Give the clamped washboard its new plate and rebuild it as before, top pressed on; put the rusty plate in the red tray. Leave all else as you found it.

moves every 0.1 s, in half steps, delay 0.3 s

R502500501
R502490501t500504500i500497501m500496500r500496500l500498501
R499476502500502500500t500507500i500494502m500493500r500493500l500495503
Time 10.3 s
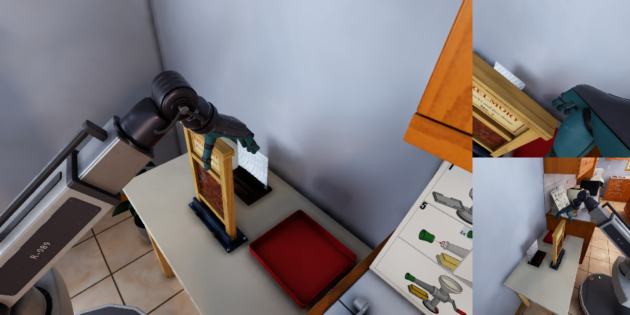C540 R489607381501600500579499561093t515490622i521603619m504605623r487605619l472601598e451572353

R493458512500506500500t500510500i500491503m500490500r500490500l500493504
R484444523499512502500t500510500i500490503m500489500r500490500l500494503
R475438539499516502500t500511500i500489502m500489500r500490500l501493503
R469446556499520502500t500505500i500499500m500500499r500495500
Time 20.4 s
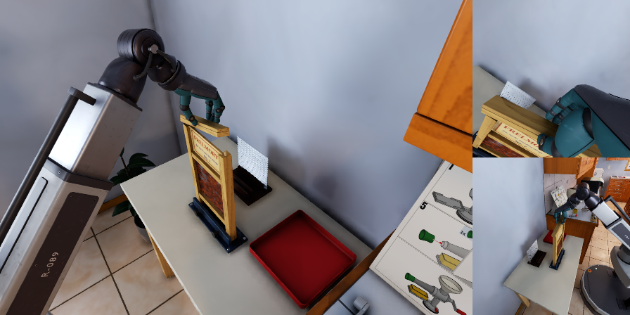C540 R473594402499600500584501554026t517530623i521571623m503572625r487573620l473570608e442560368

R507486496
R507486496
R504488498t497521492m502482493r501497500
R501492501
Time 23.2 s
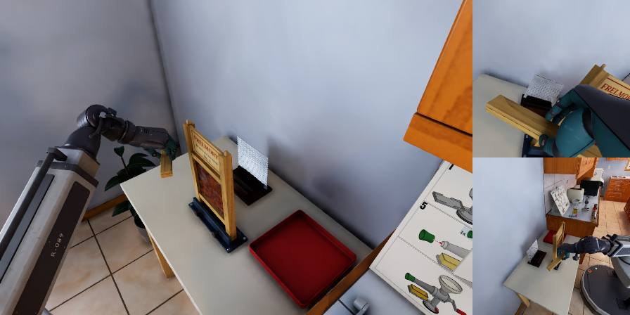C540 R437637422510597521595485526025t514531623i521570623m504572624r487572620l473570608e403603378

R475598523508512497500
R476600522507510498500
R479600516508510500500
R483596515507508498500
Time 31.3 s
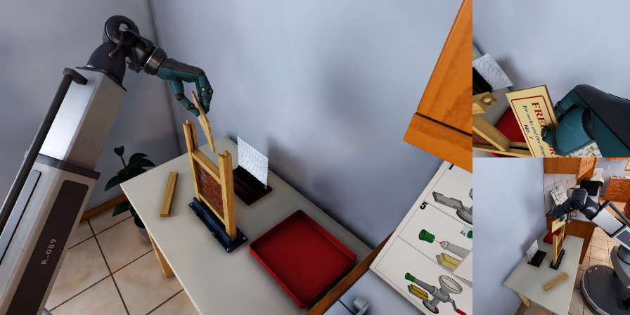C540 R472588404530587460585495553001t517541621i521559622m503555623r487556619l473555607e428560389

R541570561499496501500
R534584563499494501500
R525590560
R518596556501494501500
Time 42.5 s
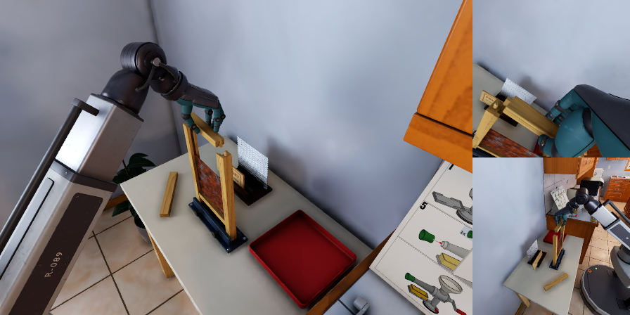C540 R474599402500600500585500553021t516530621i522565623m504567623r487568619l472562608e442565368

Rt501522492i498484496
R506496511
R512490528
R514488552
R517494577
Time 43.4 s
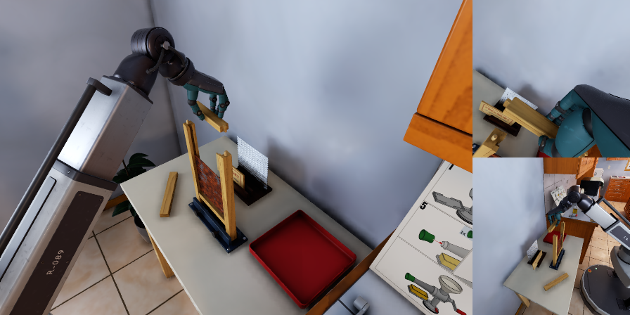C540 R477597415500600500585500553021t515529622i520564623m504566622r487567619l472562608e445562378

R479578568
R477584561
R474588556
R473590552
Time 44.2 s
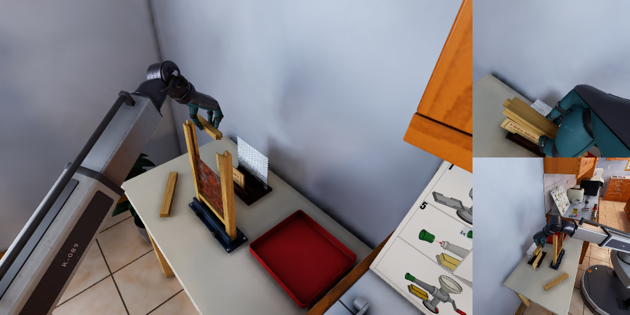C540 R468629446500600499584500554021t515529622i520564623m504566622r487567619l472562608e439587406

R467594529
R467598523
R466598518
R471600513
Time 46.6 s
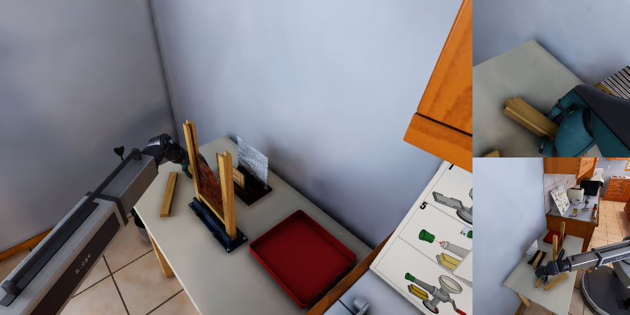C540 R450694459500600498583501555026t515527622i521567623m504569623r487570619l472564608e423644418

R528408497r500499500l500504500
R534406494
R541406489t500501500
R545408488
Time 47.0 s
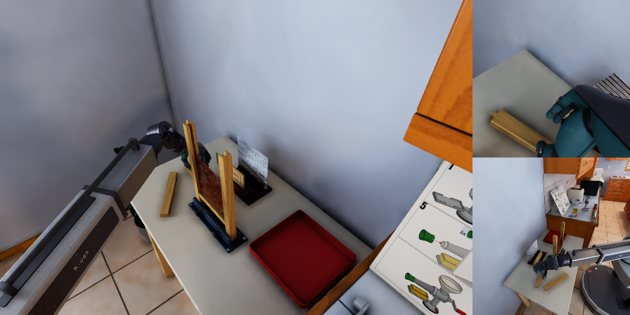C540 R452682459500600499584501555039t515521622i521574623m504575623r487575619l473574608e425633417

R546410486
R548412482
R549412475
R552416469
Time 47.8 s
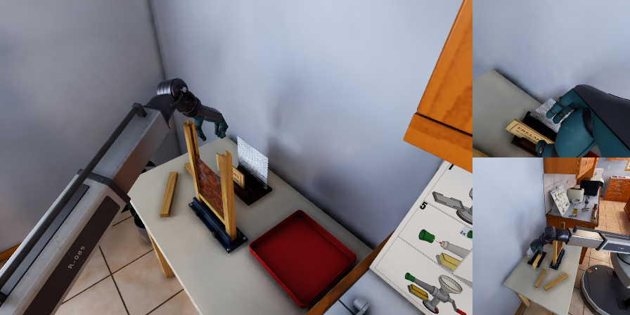C540 R472640450500600499583501555038t515521622i521574623m504574623r487575619l473576607e441599412

R526468409500502500500
R510480402
R493492400500502500500
R481500401501502501500
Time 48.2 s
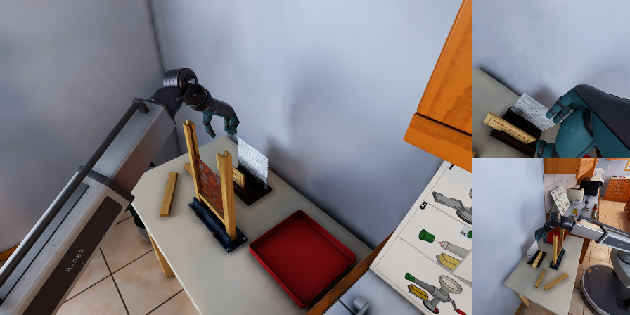C540 R481627435500600499584501554038t515521622i521574623m504574623r487575619l473576607e449588400

R474508409500502500500
R470510421500502500500
R473508441
R482506461
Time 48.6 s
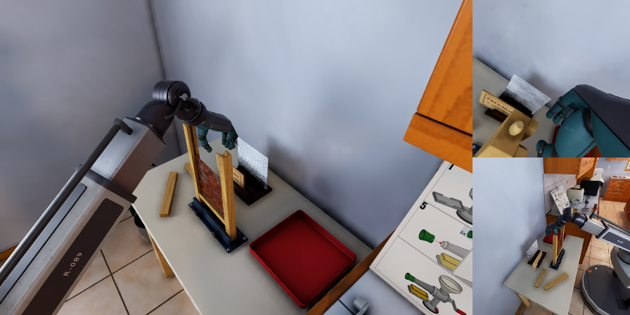C540 R480626416500600500585500553038t515521622i521574623m504574623r487575619l473576607e447587379

R493504482
hold
hold
hold
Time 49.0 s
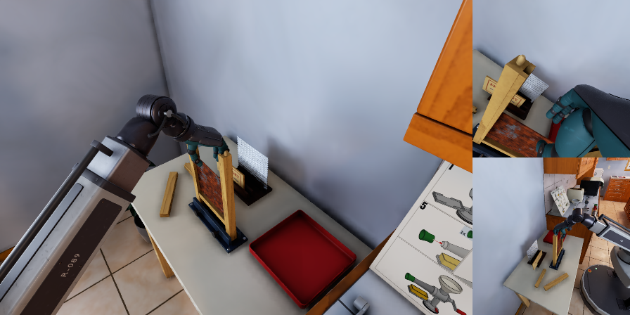C540 R474628402500600501585500552038t515521622i521574623m504574623r487575619l473576607e440590366

hold
R501514501t500503500i500496500m500497500r500497500l500496500
R501526501t500505500i500494500m500496500r500495500l500495500
R503538500500502500500m500496500r500495500l500495500
R503544500t500504500i500494500m500496500r500495500l500494500
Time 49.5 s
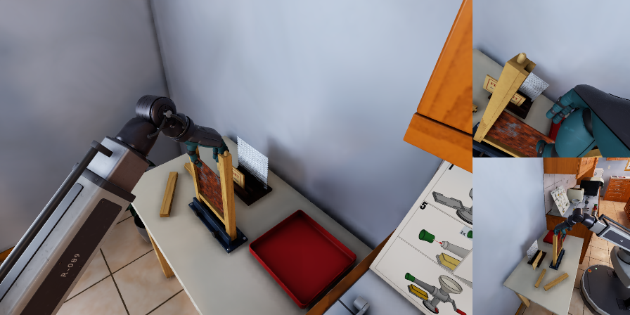C540 R474628402500600500585500552038t515521622i521574623m504574623r487575619l473576607e440590366

R503538500t500504500i500494500m500496500r500495500l500493500
R501526499i500494499m500496500r500495500
R501514499t500504500i500494499m500496500r500495500l500495500
R501504501t500504500m500496500r500495500l500496500
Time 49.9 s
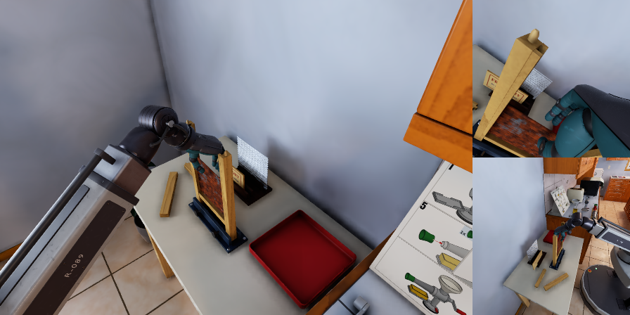C540 R474634402500600500586500552028t515526622i521568623m504570623r487570619l473571608e440596366

Rt500504500m500496500r500495500
Rt500504500i500499500m500496500r500495500l500496500
Rt500504500i500497499m500496500r500495500
Rt500504500i500496499m500496500r501500500l500496500
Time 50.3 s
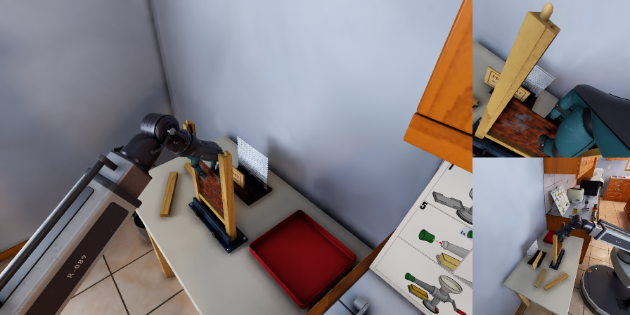C540 R474639402500600500586500552017t515531622i521560622m504564623r487562619l473562608e440599365

Rt500504500i500497499m500496500r500501500l500501500
Rt500504500i500502501m500496500
Rt500504500m500496500
Rt499500500m499500500
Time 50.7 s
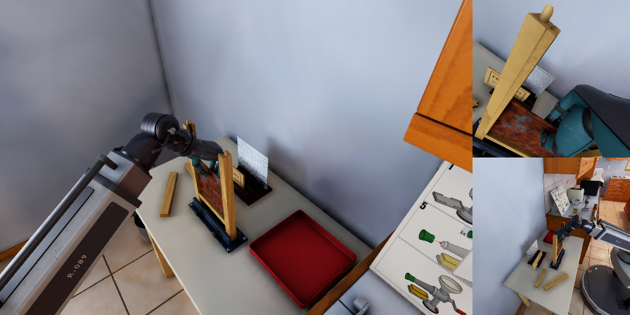C540 R474639402500600500586500552008t515535622i521557621m504559623r487559620l472560608e440599366

Rt500499500i500498500
Ri500496499
Ri500495499
Ri500496499
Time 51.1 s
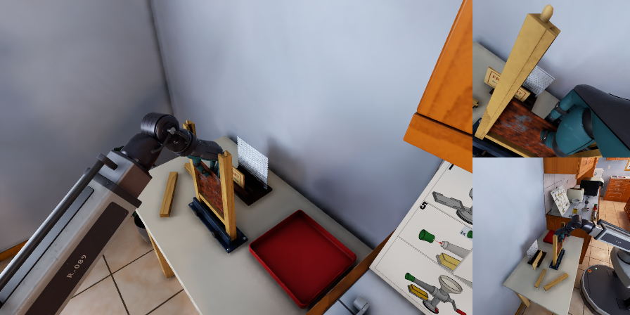C540 R474639402500600500586500552006t515537622i521559622m504558623r487560620l472561608e440599366

Rt500504499i500499500m501498499r500498499l500497500
Rt501510496i500497499m501496498
Rt502516494i499494498m501495498r501497499l500497500
Rt502516493i499492497m500495498l500497500
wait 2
R501480499i500493498l501497500
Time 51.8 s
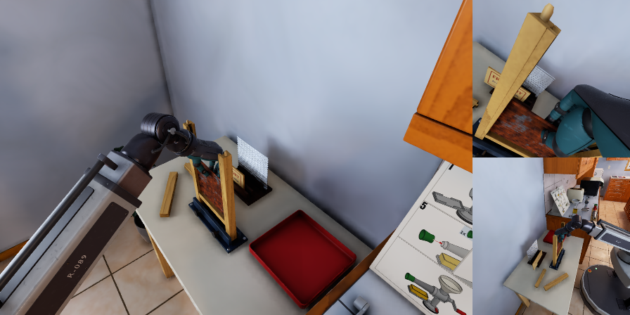C540 R474639402500600500585500552002t515539622i521555621m504557623r488559619l472559608e440599366

R501456499
R501432501
R501414501
R501402501
R503400500
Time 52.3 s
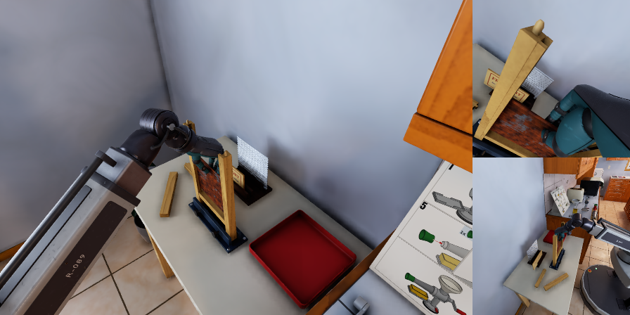C540 R474635402500600500585500552002t515540621i521555621m504557623r488559619l472559608e440596366

R503402500
R503402500
R501400501
R501400501
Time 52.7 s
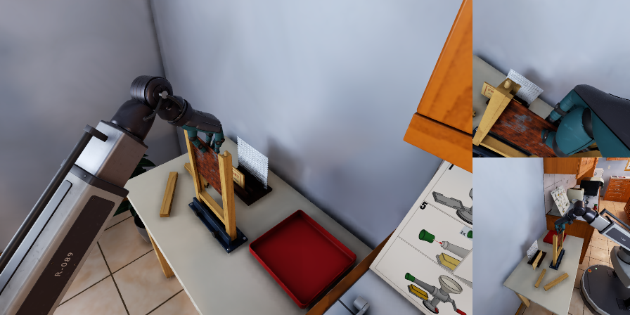C540 R474614402500600500585500552002t515539622i521554621m504557623r488559619l472559608e441578367

R503400500
R503402500
R503406500
R504414501
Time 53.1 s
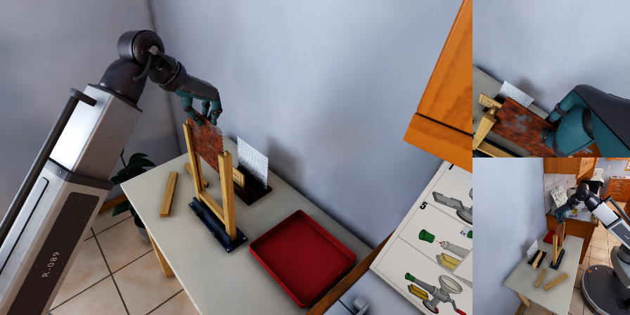C540 R474595402500600500585500552002t515539622i521554621m504557623r488559619l473559608e442559369

R513432501
R524454498
R546476492
R568494487499500501500
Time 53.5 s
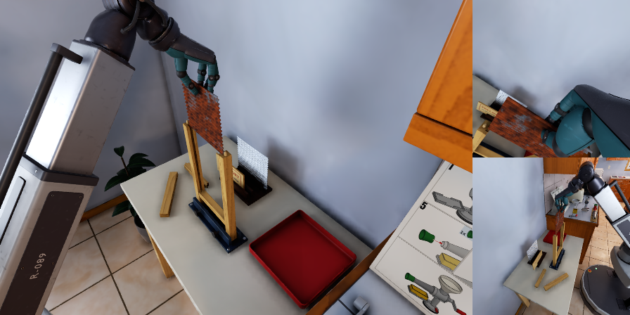C540 R474571402500600500585500552001t515539622i521554621m504556622r488558619l473558608e443540370

R583518480
R589540474499500501500
R580560468499498501500
R566576466497498503500
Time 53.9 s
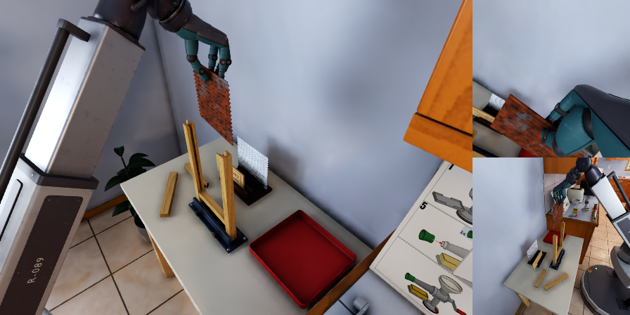C540 R483565400499600500586501552001t515539621i521555621m504556622r488557619l473557607e451533370

R553584465497500503500
R546590464497498506500
R540590464496498507500
R537592464493498507500
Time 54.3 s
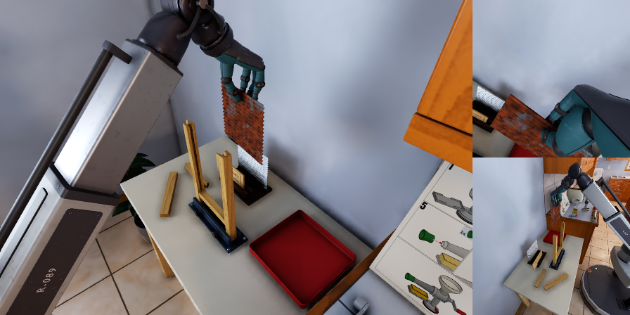C540 R499577394497600498585503553001t515539621i521555621m504556622r488557619l473557607e466544364

R539592462493498507500
R540592461493496510500
R542588462492496512500
R544588462492496512500
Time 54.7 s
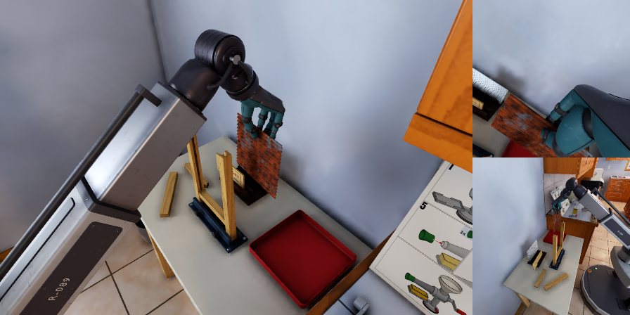C540 R507595386493600496584508553001t515539621i521555621m504556622r488557619l473557607e476560358

R549586464492496512500
R551586463492496512500
R551586463490496513500
R547586468492496512500
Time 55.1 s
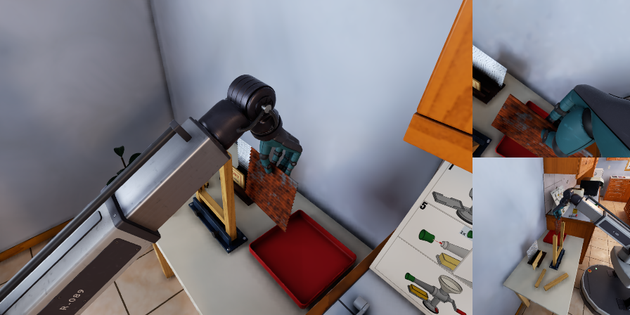C540 R517618377484598489581519555001t515539621i521555621m504556622r488557619l473557607e487576352

R540586475493496510500
R532582481493496507500
R521564487496498504500
R508542494497500503500
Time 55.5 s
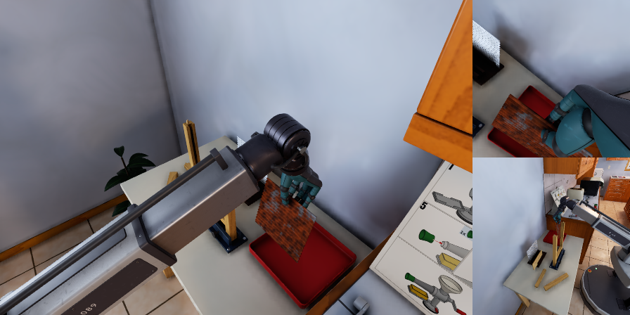C540 R528637369475595482577530556001t515539621i521555621m504556622r488557619l473557607e501591348

R503520500
Rt501514494i499492497m500497499
hold
hold
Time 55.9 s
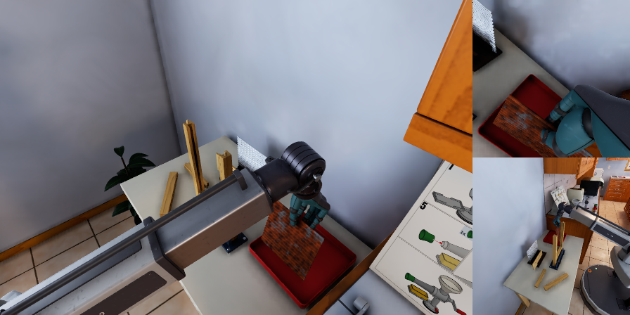C540 R532651366471593479574536557001t515539621i521555621m504556622r488557619l473557607e507602347

hold
hold
R503510503494500506500t501512496i500493498m500498499
R507522507490500510500t501510496i500494498
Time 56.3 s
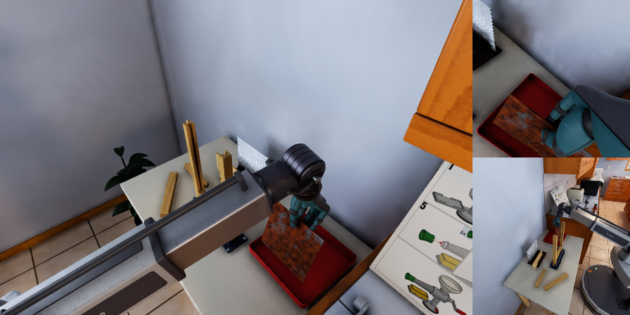C540 R532652366471593478574536556002t515539621i521555621m504556623r488557619l473557607e507603347

R510530510489500514500t501509497
R512532511486502517500t501508497i500494498
R512532511483502517500
R512534511485500516500t500508497i500495499m501499500
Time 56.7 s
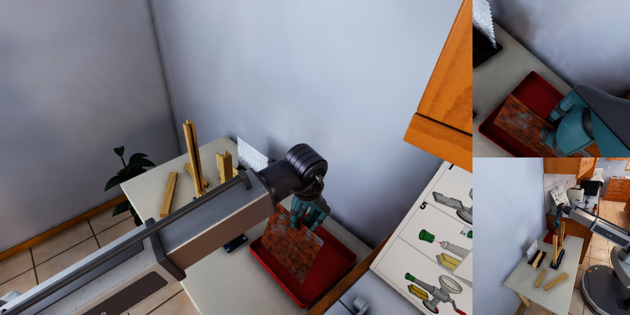C540 R533654366468591475573541555002t515539622i521555621m504557623r488557619l473556607e510604349

R510534507490500513500r500501500
R509534505t500507497
R514532511497500503500m500498499
R525532521
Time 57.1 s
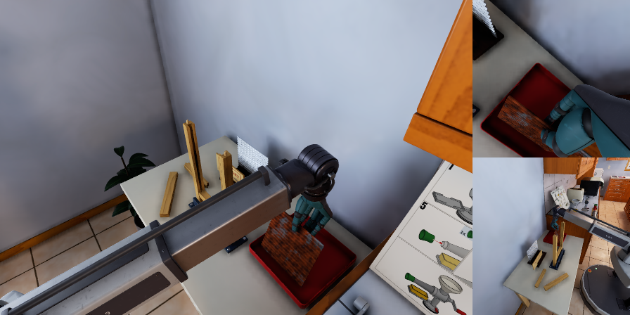C540 R535661368456583466567555549002t515539622i521555621m504557623r488557619l473556607e519610357

R532536525i499496499
R532538525m500499500
R529540522
R527540521m500498499
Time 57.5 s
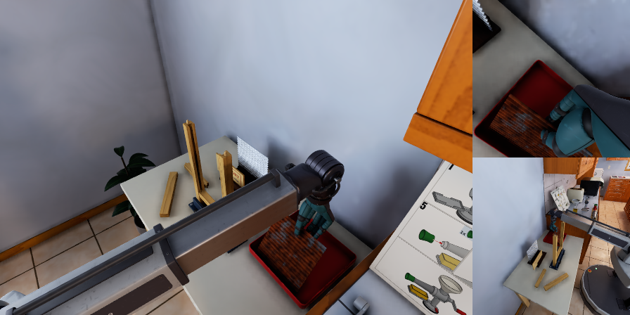C540 R538669370453581464565559548002t515539622i521555621m504556623r488558619l473557607e524617361

R523544519
R520546517
R517540514
R513536510
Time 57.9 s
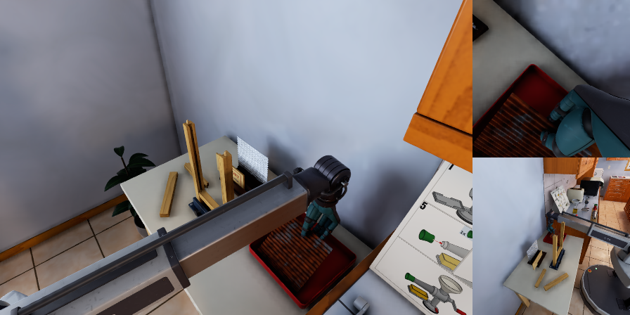C540 R544676375453580464565560548004t515537622i521555621m504556623r488558619l473559608e531624366

R506520506
Rt502512496l499500500
R500500500
hold
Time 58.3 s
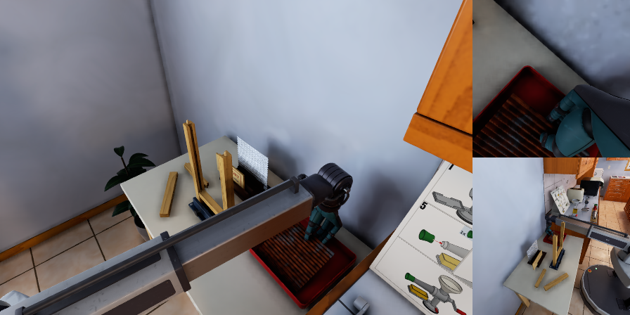C540 R548685378453580463565560548008t514534623i521558622m504555622r488558619l473558608e535632368

R500502500t501509498i500495499m500499500
R500506500t500503500i500498500
R499512499t500499500i499500500m500500499r500501500
R499514499501502499500i500501500m500501500l500501500
R499514499t500500499r500501500
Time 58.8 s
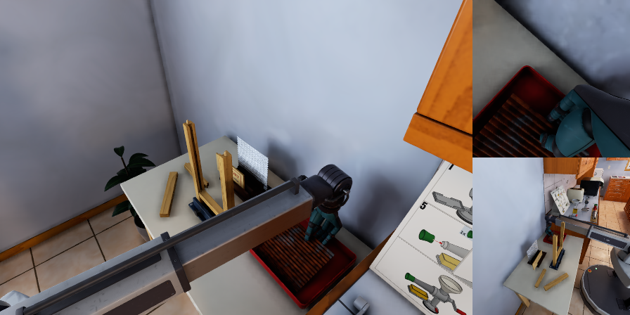C540 R549687379453580464565559547009t514534623i521558622m504556623r488559619l472558608e535632369

R500514500501500499500t500500499i500501500m500501500r500501500l500502500
R501512501t501498499i500502500m500503499r500503500l500504500
R501506501t501497500i500502500l500504500
R501502501i500502500m500502499
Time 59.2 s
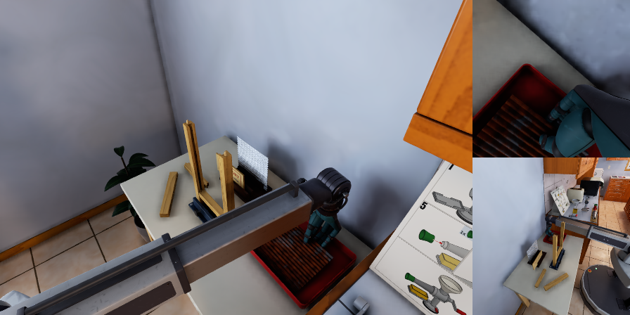C540 R548689378453581464566559547013t514532623i521560622m504558623r488561619l472558608e534635368

Rt500499500i500501500l500501500
Ri500499500r500499500
Rt500498500i500502501m500504500r500502500l500504500
R503496503t500496500i500506500m500509500r500506500l500508500
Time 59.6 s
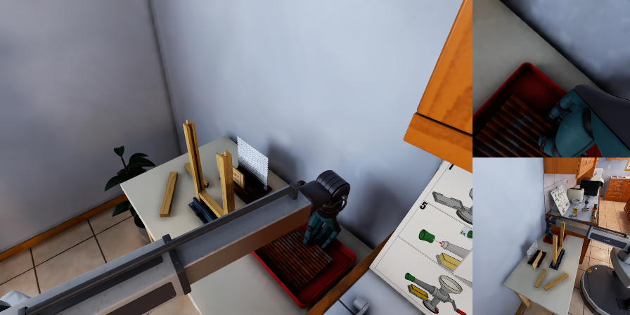C540 R549691379453581465566558548018t515529622i521563622m504561622r488564619l472563608e534636368

R506492506i500507500r500506500l500508500
R509478505i500506500
R506462506m500502501
R500444506503500497500i500501500
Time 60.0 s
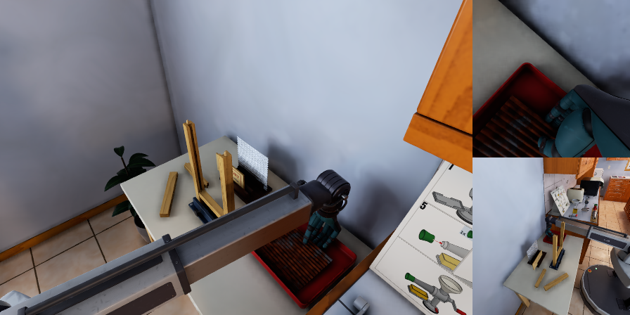C540 R549691379454581465566558548025t514527622i521566623m504567622r488568620l472568608e534636368

R492430509506500494500i500499500m500499501
R479414519508500491500t501500500m500499500
R468408530512500490500
R461410541515500487500
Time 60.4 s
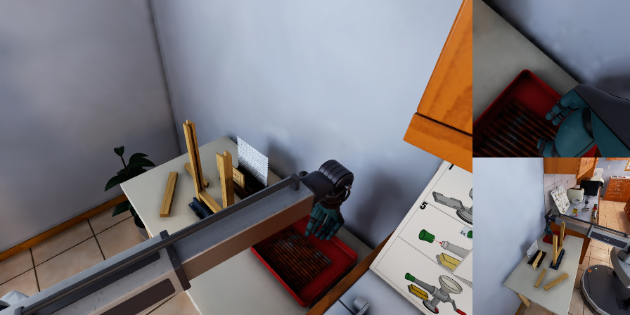C540 R550681380455583466567556548031t514525622i521570623m504571623r488570620l472572608e535629369

R457416545517500485500
R452420551517500485500
R450424552517500485500
R446430556515500487500
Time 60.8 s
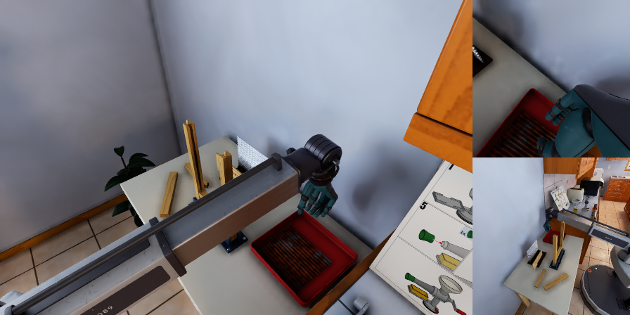C540 R543662388463589474571545554030t515525622i521569623m504570623r488570620l472572608e525613370

R446436559515500487500
R445442564515500487500
R442446569515500487500
R442458575514500488500
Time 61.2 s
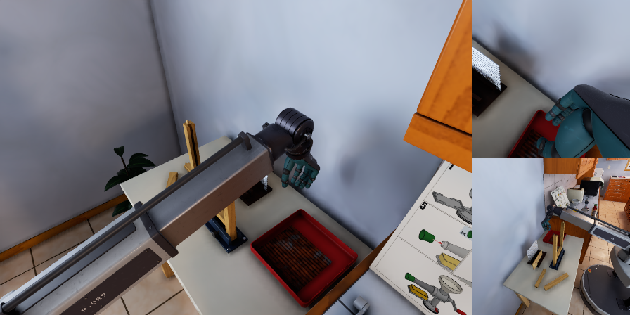C540 R533648398472595484575532558030t515525622i521569623m504570623r488570620l472572608e509599373

R442470581514500488500
R447488588512500490500
R453502590511500491500
R460520591511500491500
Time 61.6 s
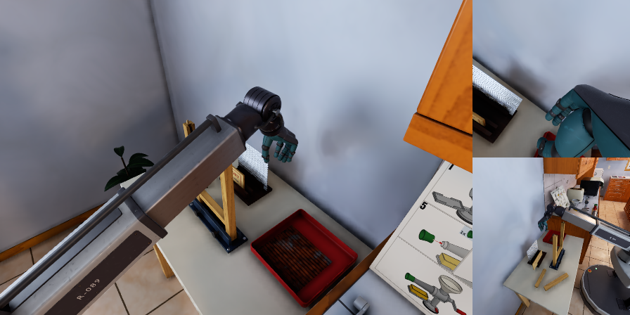C540 R521636413482598495578517561030t515525622i521569623m504570623r488570620l472572608e493591381

R468534588510500493500
R475544584508500494500
R482546574507500496500
R489538555506500497500
